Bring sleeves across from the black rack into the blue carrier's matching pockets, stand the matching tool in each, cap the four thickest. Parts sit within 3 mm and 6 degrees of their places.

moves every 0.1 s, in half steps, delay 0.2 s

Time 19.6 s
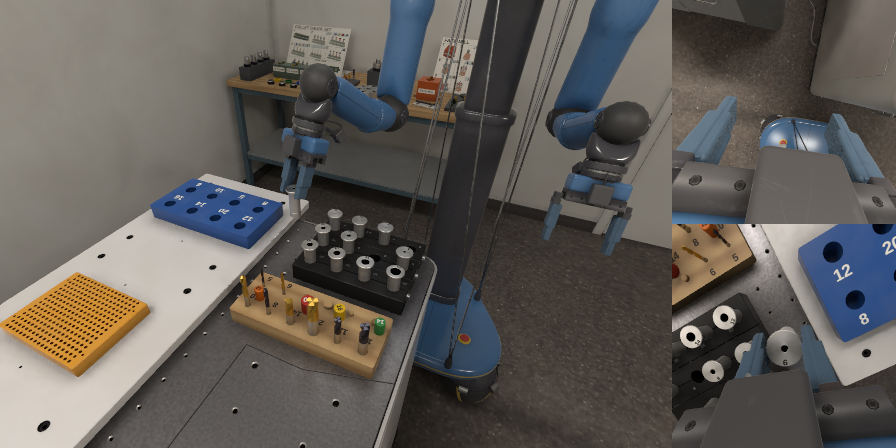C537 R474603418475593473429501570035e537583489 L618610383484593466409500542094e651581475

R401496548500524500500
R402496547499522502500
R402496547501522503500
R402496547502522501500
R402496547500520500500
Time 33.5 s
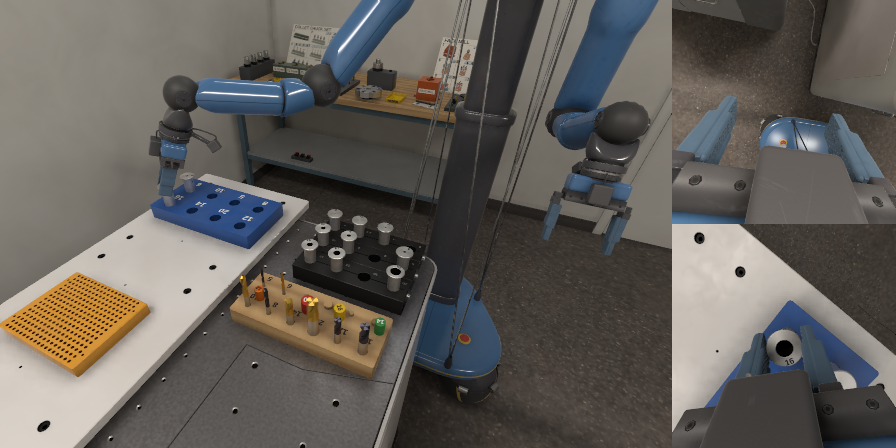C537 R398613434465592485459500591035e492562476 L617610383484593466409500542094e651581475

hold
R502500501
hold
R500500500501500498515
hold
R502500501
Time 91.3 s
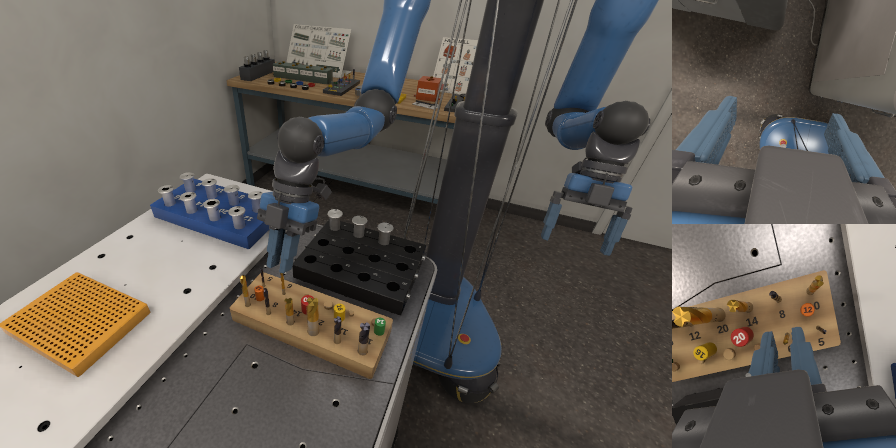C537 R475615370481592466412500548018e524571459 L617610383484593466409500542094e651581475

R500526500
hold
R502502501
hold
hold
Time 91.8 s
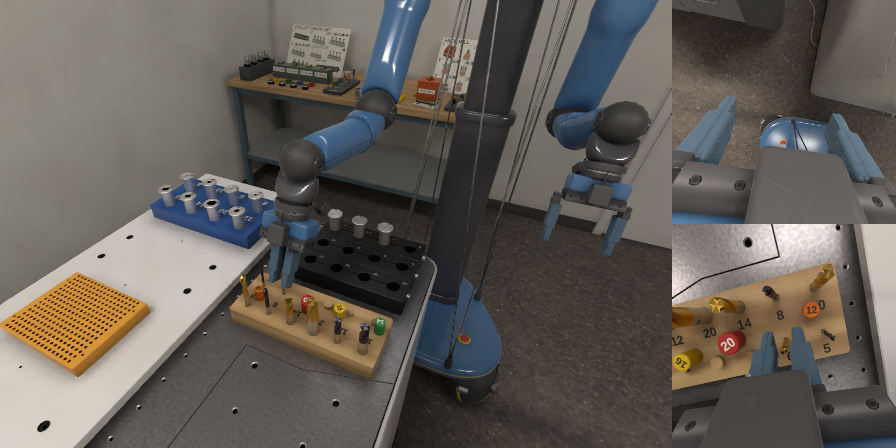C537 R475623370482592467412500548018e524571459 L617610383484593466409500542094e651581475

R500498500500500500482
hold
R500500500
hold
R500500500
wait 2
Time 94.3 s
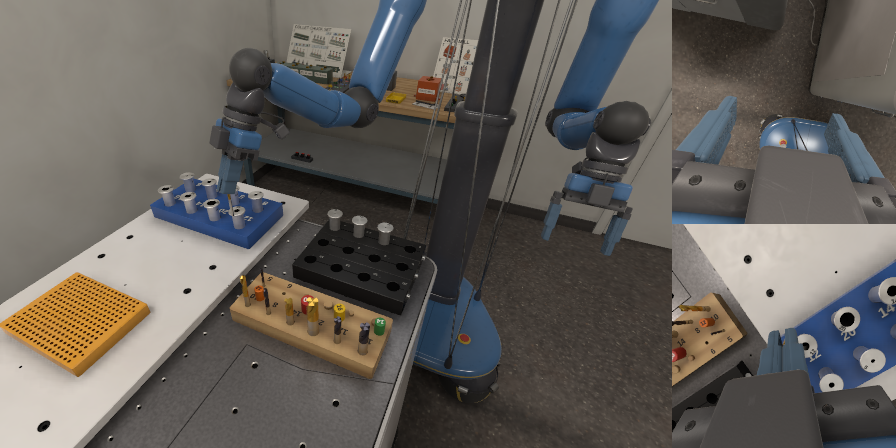C537 R443594406471592475436501577004e514573470 L618610383484593466409500542094e651581475

R426498585500522500500
R428498584502522501500
R428500584502522501500
R428500584500518500500
R431502581500516500500
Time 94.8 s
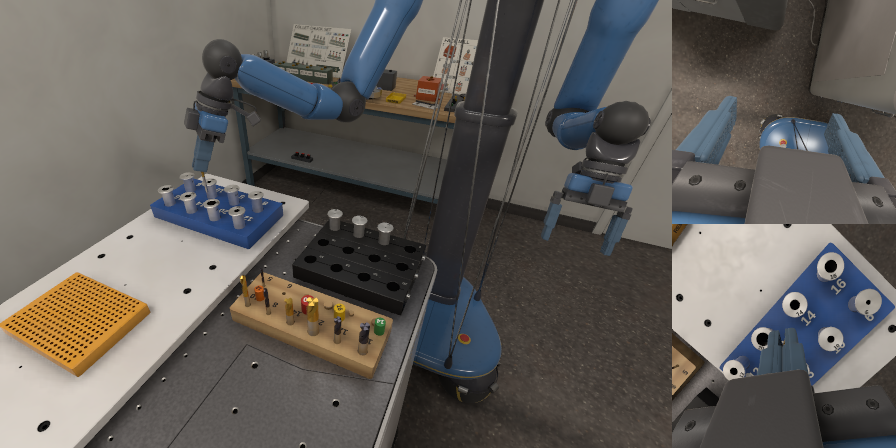C537 R423594430466592483455500589004e506571477 L617610383484593466409500542094e651581475

R442504569
R458508551502506501500
R477504526
hold
R503498499
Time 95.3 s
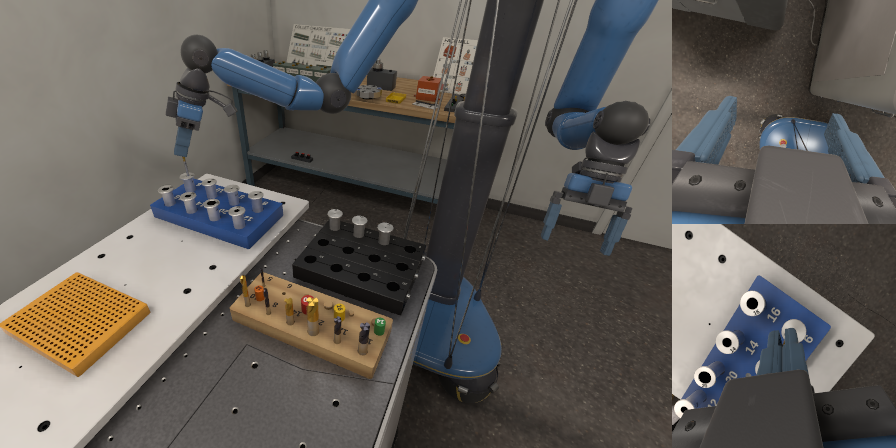C537 R406596450464593487467500594004e498568483 L617610383484593466409500542094e651581475

hold
hold
hold
R498506499
R497510498
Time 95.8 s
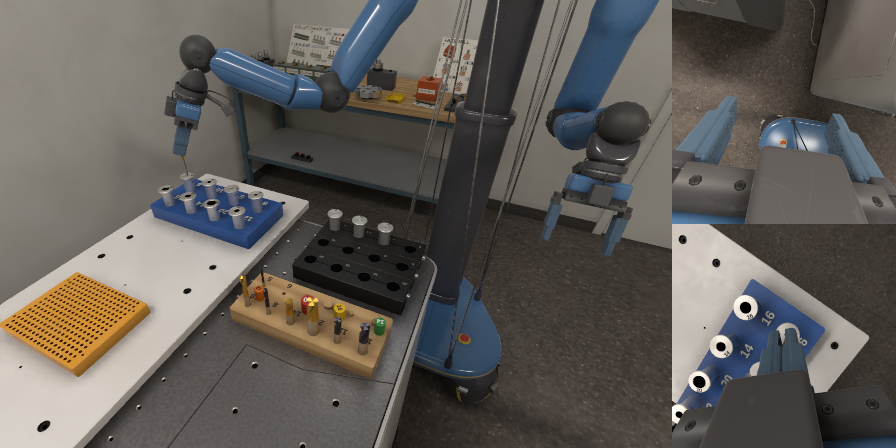C537 R405596451464592488467500594004e498568483 L618610383484593466409500542094e651581475

R498508499
hold
hold
hold
R500516500
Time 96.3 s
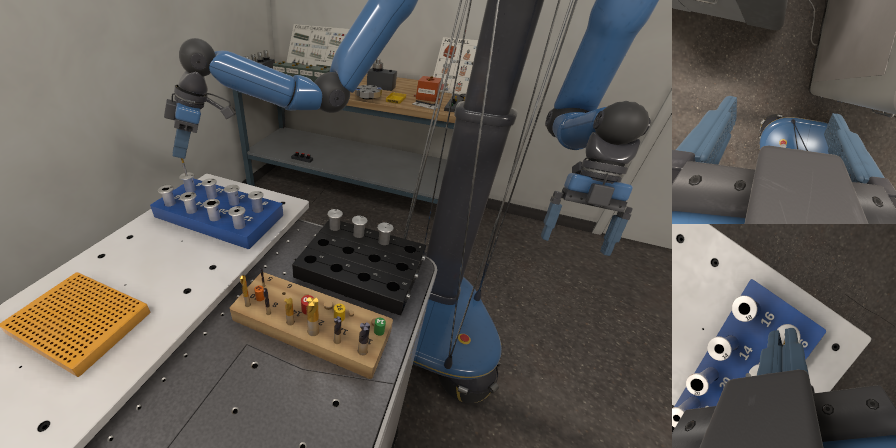C537 R405597450464592488467500594004e498568483 L618610383484593466409500542094e651581475

R500532500
R500532500
R500520500499500502500
R502508501
hold
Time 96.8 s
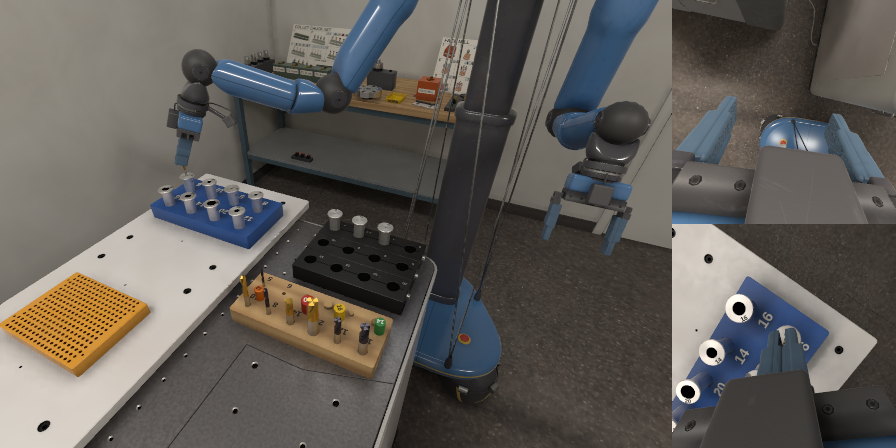C537 R405603450464592488467500594004e499569483 L617610383484593466409500542094e651581475

hold
hold
hold
R500502500501500498523
hold
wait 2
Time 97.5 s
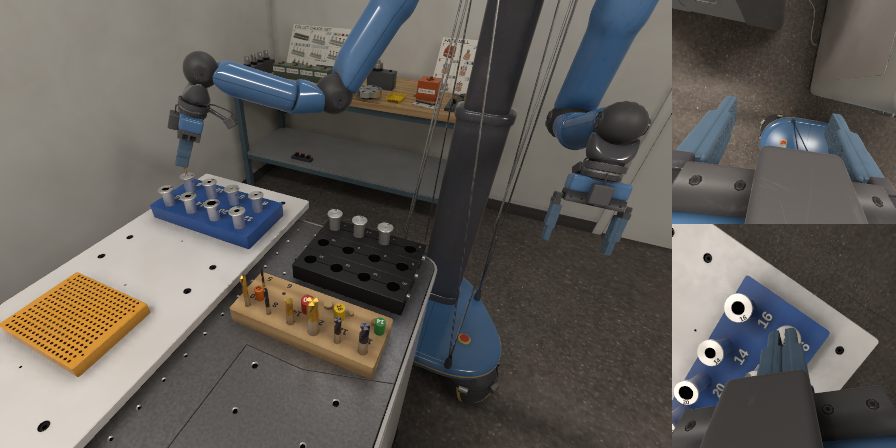C537 R405603451464592488467500594004e499569483 L618610383484593466409500542094e651581475

hold
hold
hold
hold
R500478500
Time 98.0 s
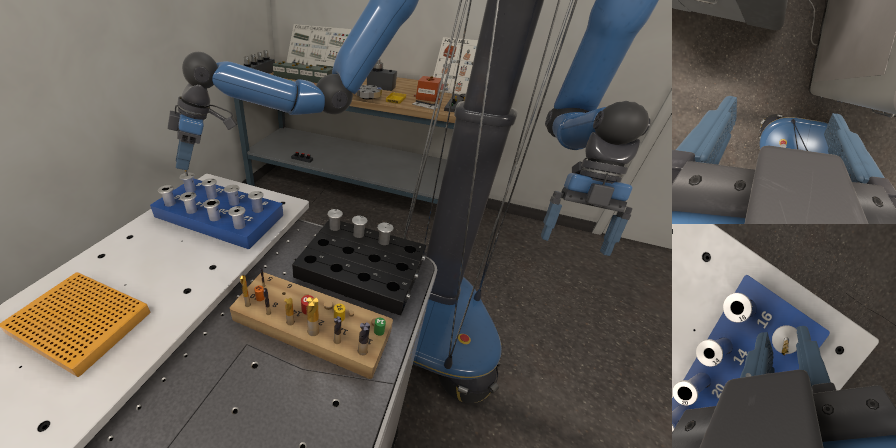C537 R405604451464593488467500594027e499569483 L617610383484593466409500542094e651581475

R501444498
R513434485500498500500
R535452463500494500500
R555476441500490500500
R569492429500488500500
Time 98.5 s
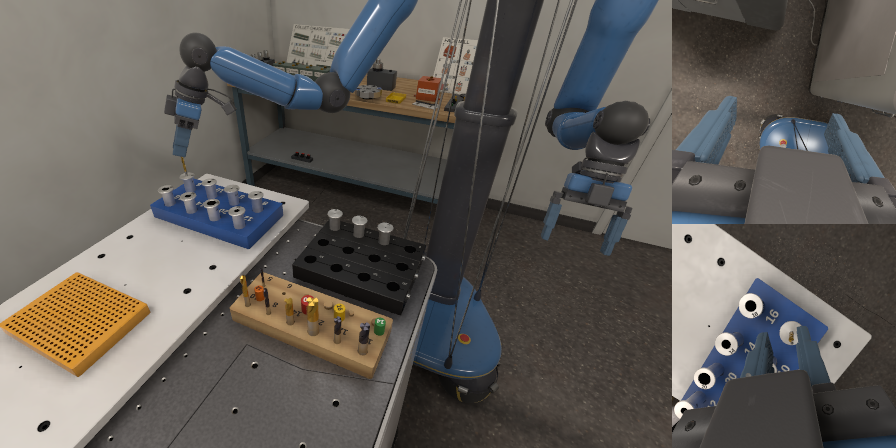C537 R407593448464592487466500594027e498568482 L617610383484593466409500542094e651581475

R573498422500486500500
R577502420500484500500
R576500419498482499500
R575500420498480499500
R575500420500478500500
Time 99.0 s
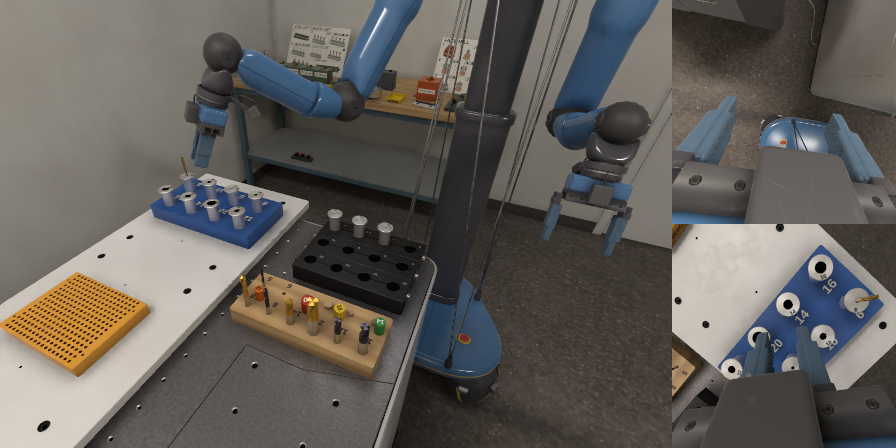C537 R427592428466592483454499589027e507572477 L618610383484593466409500542094e651581475

R576500421501478498500
R577500420499478497500
R576500419498478499500
R576500419500476500500
R576498419500476500500
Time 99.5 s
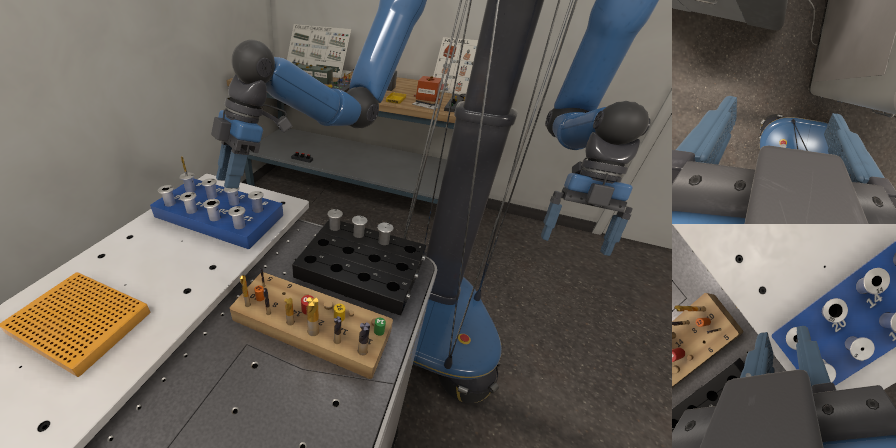C537 R448592405471593476437500577027e515573470 L617610383484593466409500542094e651581475

R576498421498476499500
R576500421498476499500
R576500421500476500500
R577498420500476500500
R576498419498476499500
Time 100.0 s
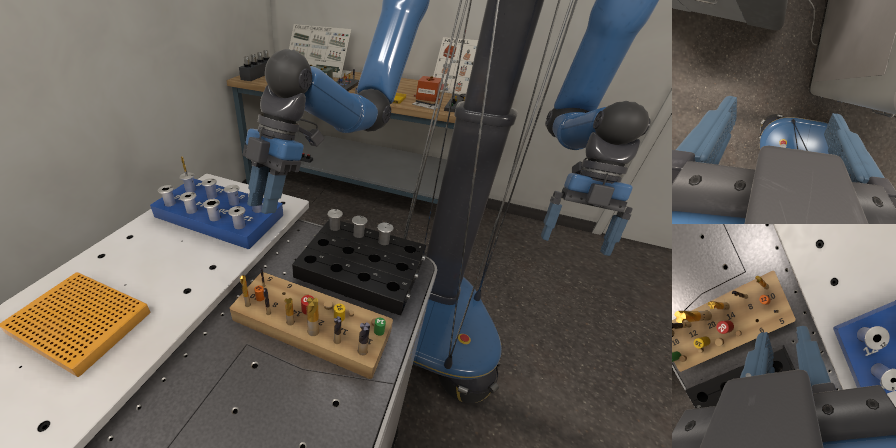C537 R469592383476592470421500561027e521572462 L617610383484593466409500542094e651581475

R575500420498478499500
R576500421500478500500
R576498421500478500500
R576498421498480499500
R577498420498482499500
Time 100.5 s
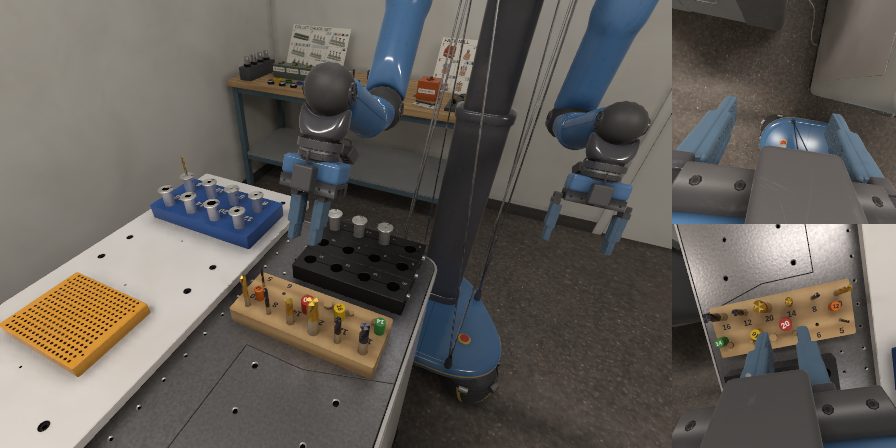C537 R490592361483593466409499543027e526567451 L617610383484593466409500542094e651581475

R572504428500482500500
R562510438500486500500
R546534451498488499500
R529570469498488499500
R515586486498490499500
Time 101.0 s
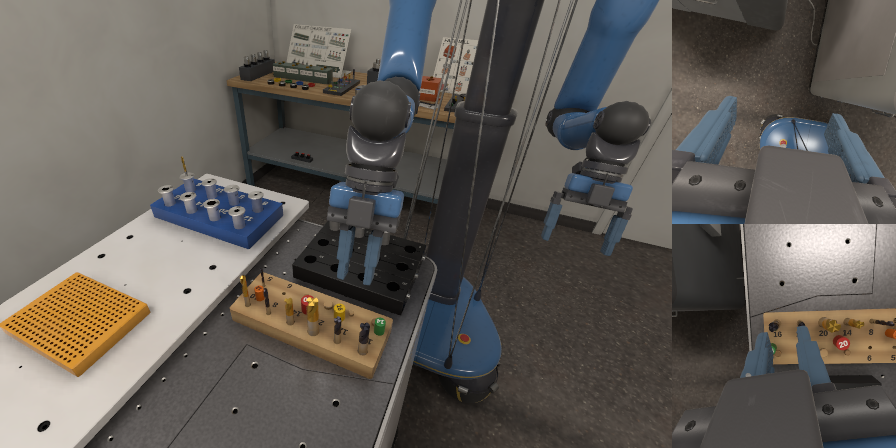C537 R509594341489593464404500528027e532559439 L618610383484593466409500542094e651581475

R503576495497492501500
R500552500
R499522502
R499504502500500500500
hold
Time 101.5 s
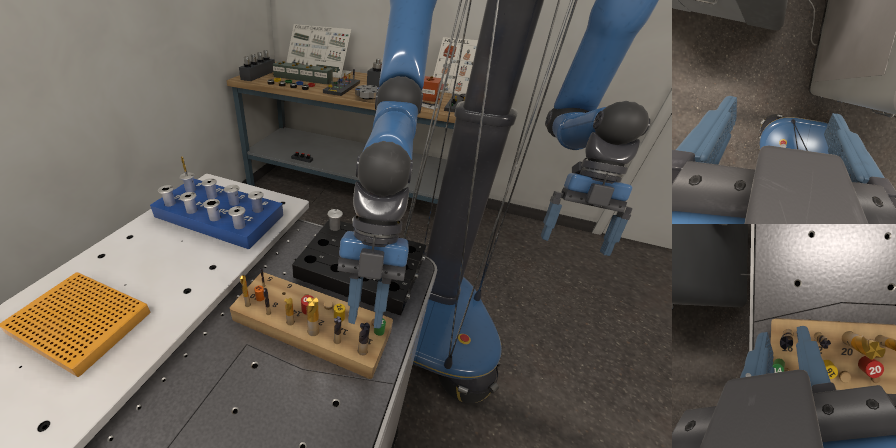C537 R512612338492592462402500521027e533558438 L617610383484593466409500542094e651581475

hold
R499528502
R501552503
R501546503
R500526500
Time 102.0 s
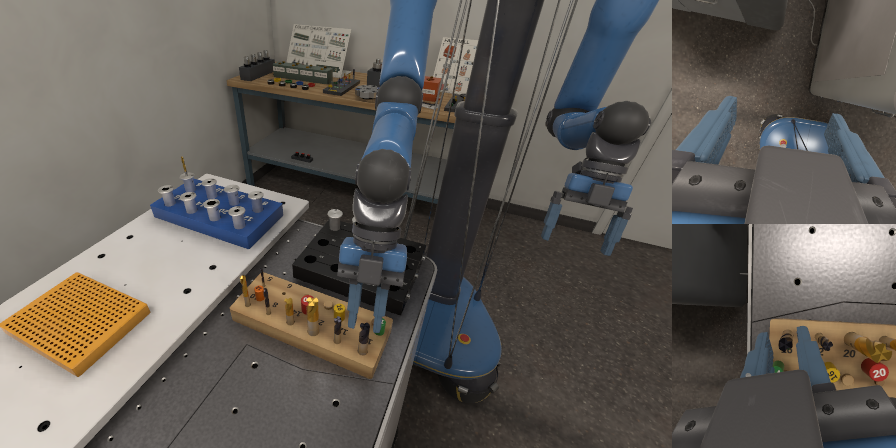C537 R512616338492592463402500521027e533558438 L618610383484593466409500542094e651581475

R500512500
hold
hold
R502500501500500500472
hold
R500500500
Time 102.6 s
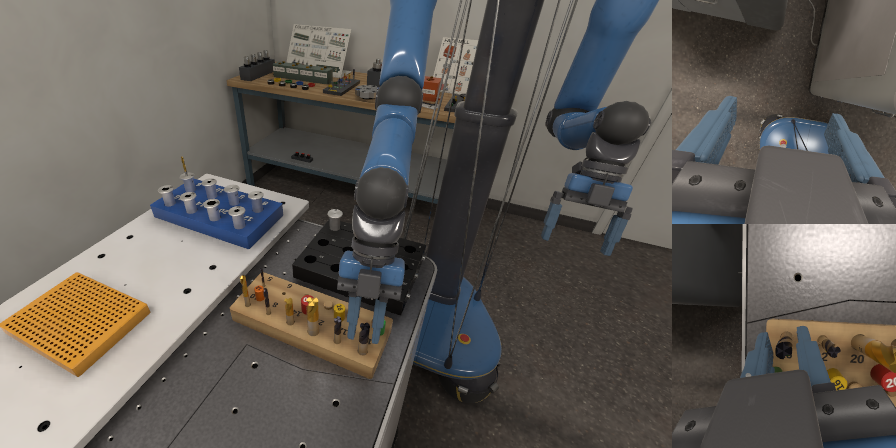C537 R512621338492592462402500521027e533558438 L618610383484593466409500542094e651581475

hold
hold
hold
hold
R500468500
R499436502
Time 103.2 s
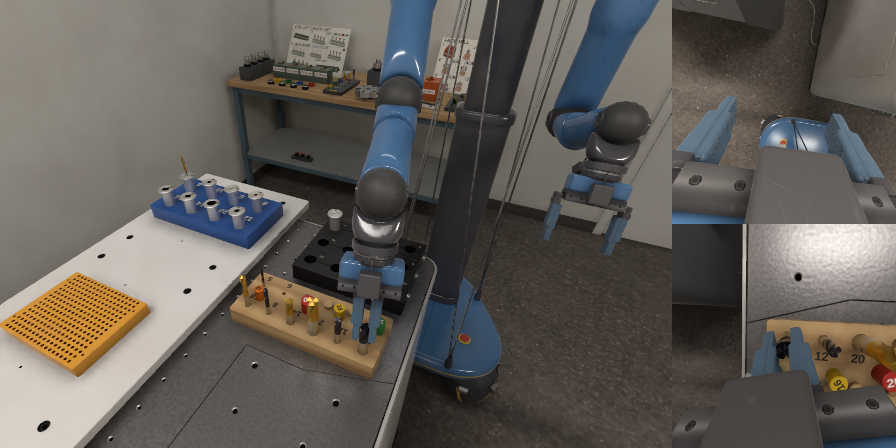C537 R512621338492592462402500521015e533558438 L618610383484593466409500542094e651581475

R494414505500504500500
R484408516500510500500
R464414531500512500500
R444432546500514500500
R429452558500516500500
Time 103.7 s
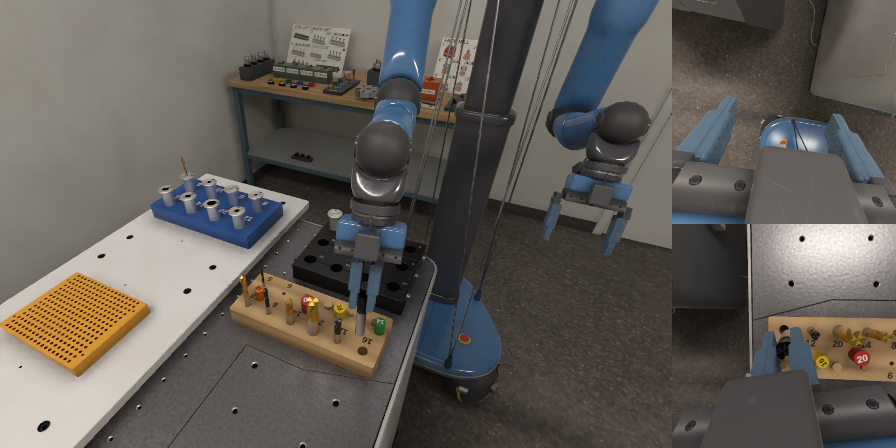C537 R510602340490592463403500525015e533559439 L618610383484593466409500542094e651581475

R420468566500518500500
R415482570502518501500
R417490571503520499500
R417494571500522500500
R416498568500522500500
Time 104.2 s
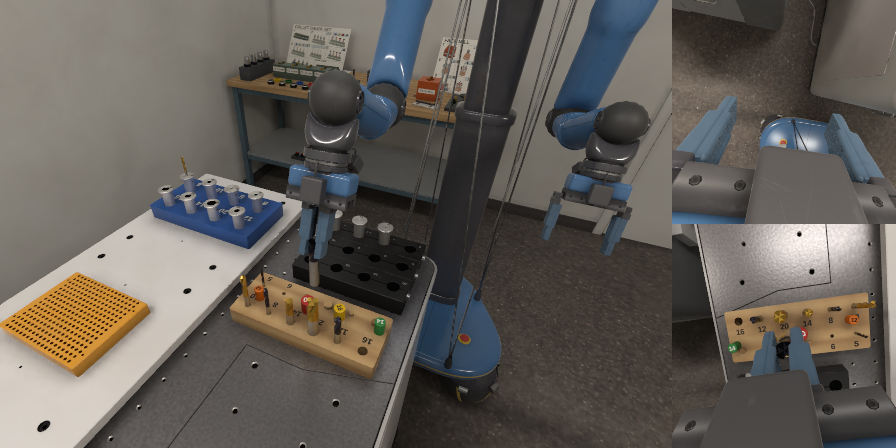C537 R489592357485592465408500540015e527564447 L617610383484593466409500542094e651581475

R415500570502522501500
R415500570500522500500
R418500570500522500500
R418498570502524501500
R417498571502524501500
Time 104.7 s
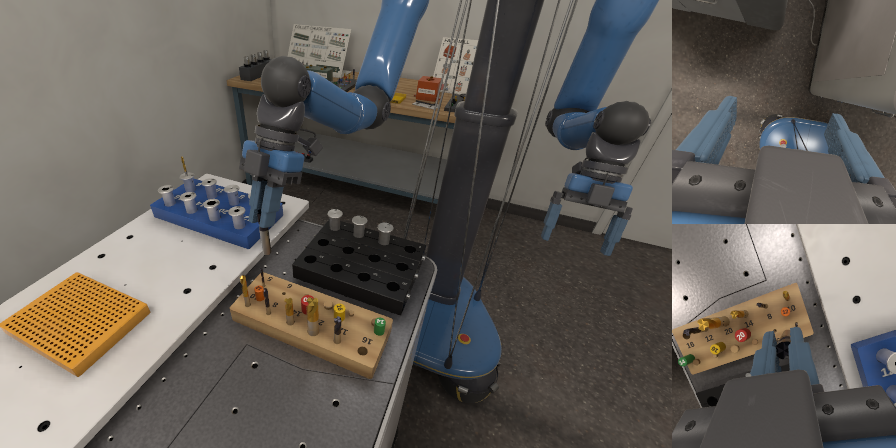C537 R466592376478592469419501558015e519568456 L617610383484593466409500542094e651581475

R417498571500524500500
R418498570499522502500
R418498570499522502500
R418498570500522500500
R418498570500522500500
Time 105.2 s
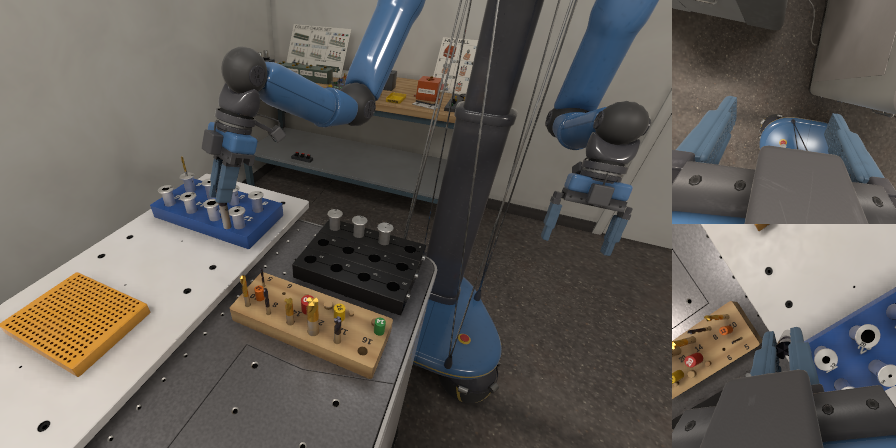C537 R443592396472592474433500575015e512569463 L617610383484593466409500542094e651581475

R419500571502520501500
R419500571502518501500
R418498570500518500500
R418498570500516500500
R418498570499514502500
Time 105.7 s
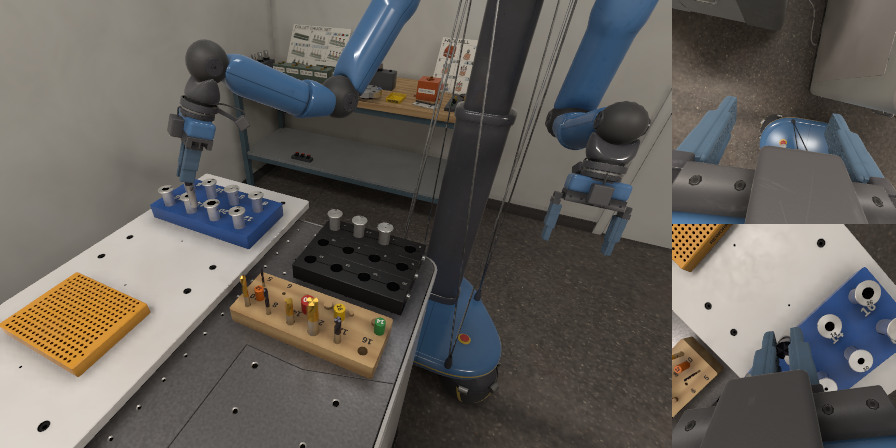C537 R420592415467592480449500586015e502566468 L617610383484593466409500542094e651581475

R422502567501512503500
R434504557502510501500
R453504540
R475502522500502500500
hold
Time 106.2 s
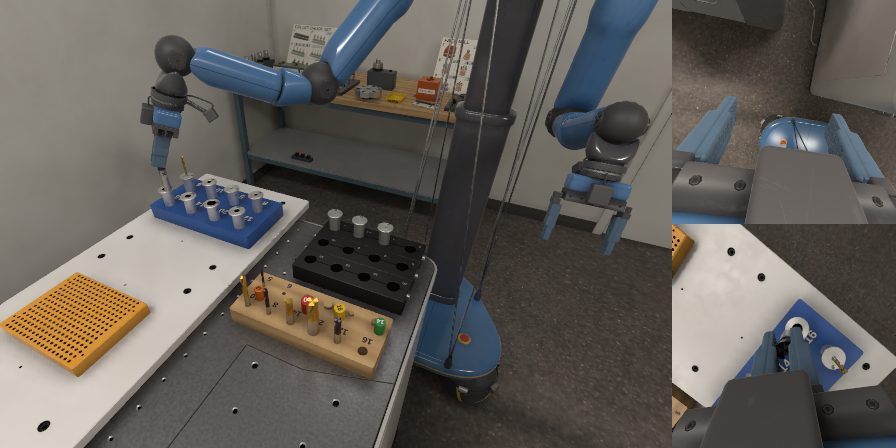C537 R399593432465593485459500591015e491560474 L617610383484593466409500542094e651581475

hold
hold
hold
hold
R502498501
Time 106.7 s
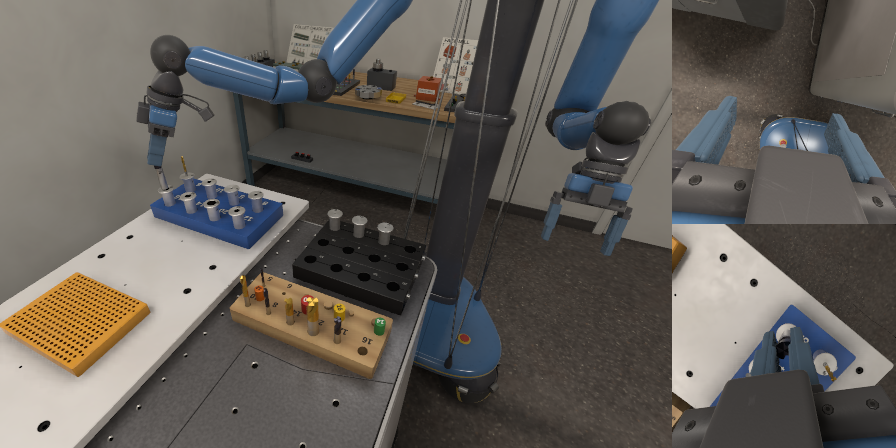C537 R398594434465592485459500591015e489559475 L618610383484593466409500542094e651581475

R502500501
R502504501
R504508501
hold
R502506501
hold
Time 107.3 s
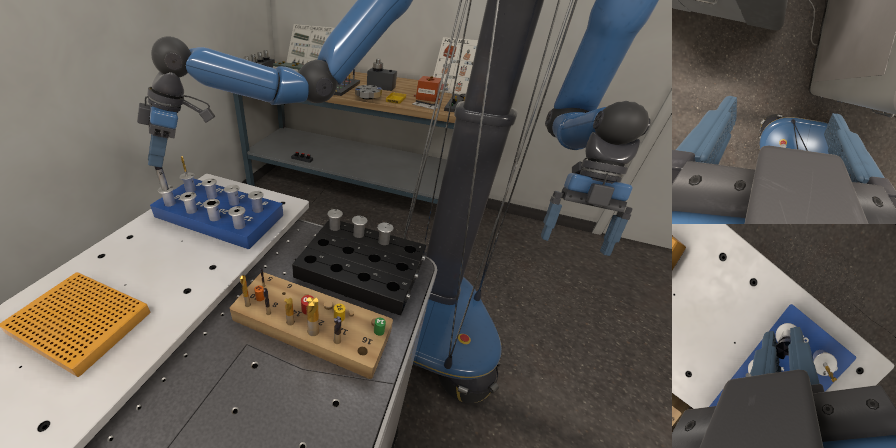C537 R398594434465592484459500591015e489559475 L617610383484593466409500542094e651581475

hold
hold
R501514498
R501530498
R500530500
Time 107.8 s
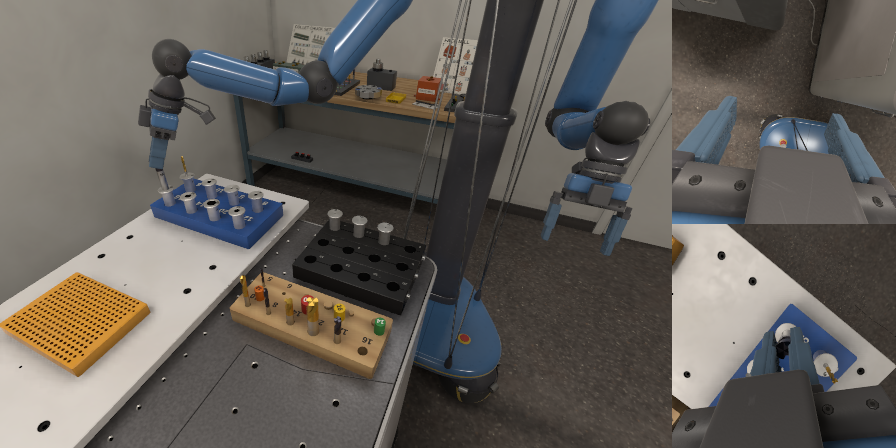C537 R398595434465593485459500591015e489559475 L617610383484593466409500542094e651581475

R500518500
R500508500
hold
hold
R500502500500500500511
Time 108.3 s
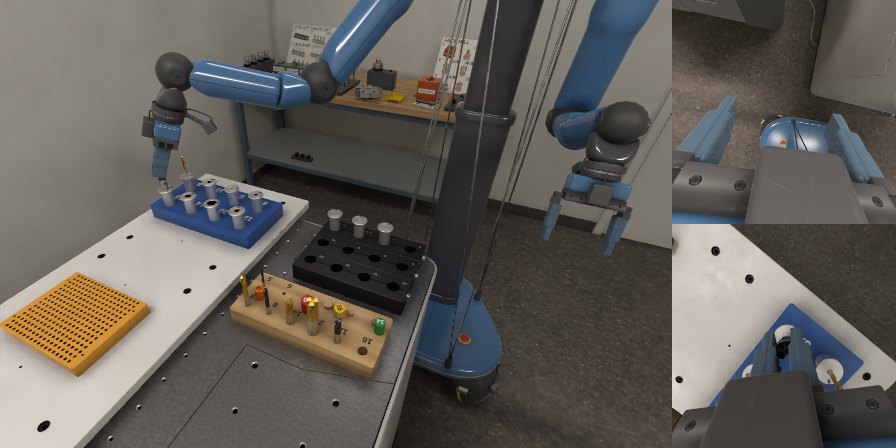C537 R398601434465592485459500591015e490560475 L617610383484593466409500542094e651581475

hold
hold
hold
hold
hold
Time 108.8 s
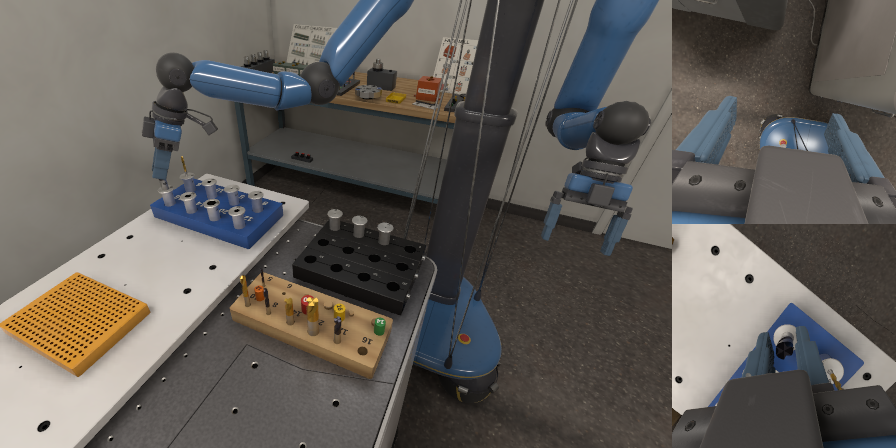C537 R398602434465592485459500591026e490560475 L618610383484593466409500542094e651581475

R502474501
R502434501
R506416492500498500500
R519428476500494500500
R539452454500490500500
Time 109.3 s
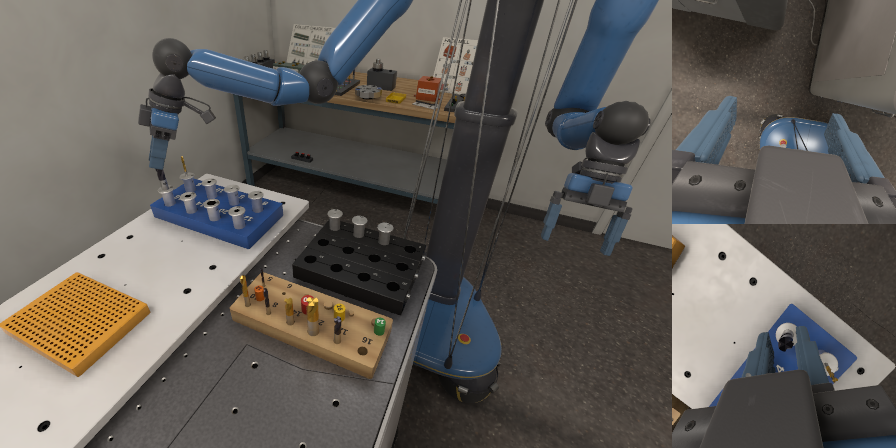C537 R398592434465592484459500591026e490559475 L617610383484593466409500542094e651581475

R558478431500488500500
R569494419500486500500
R572500416500484500500
R571500418500482500500
R571500418501480498500
